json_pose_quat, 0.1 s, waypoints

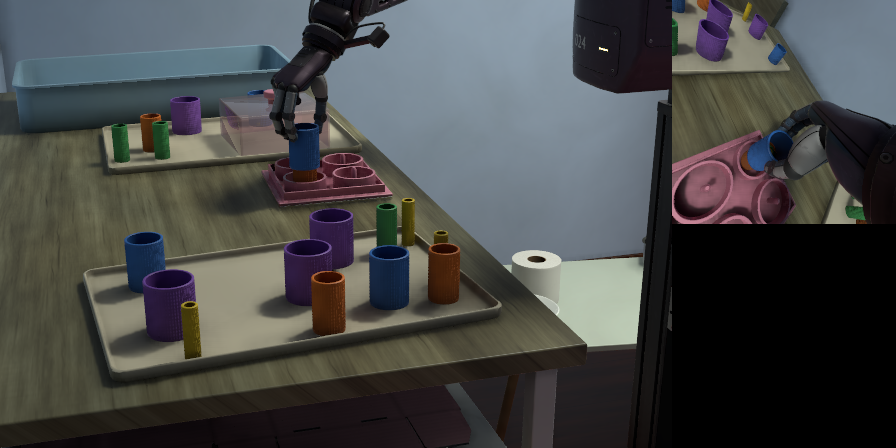R 452 -227 103, 1 0 -100, 88 47 1, 38, tips 13 12 104, 20 62 106, 5 62 105, -9 36 47, -18 35 43. Base. Camera 745 1162 475, -22 -91 -34, -97 24 -2
{"arm": {"position": [0.452, -0.227, 0.103], "rotation": [0.006, 0.513, 0.858, 0.003], "gripper": 0.038, "thumb": [0.013, 0.012, 0.104], "index": [0.020, 0.062, 0.106], "middle": [0.005, 0.062, 0.105], "ring": [-0.009, 0.036, 0.047], "little": [-0.018, 0.035, 0.043]}, "base": [0.000, 0.000, 0.000]}

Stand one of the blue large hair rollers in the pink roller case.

{"arm": {"position": [0.451, -0.227, 0.090], "rotation": [-0.001, 0.513, 0.858, -0.001], "gripper": 0.024, "thumb": [0.014, 0.025, 0.102], "index": [0.019, 0.056, 0.104], "middle": [0.005, 0.055, 0.103], "ring": [-0.008, 0.034, 0.048], "little": [-0.018, 0.034, 0.043]}, "base": [0.001, 0.000, -0.001]}
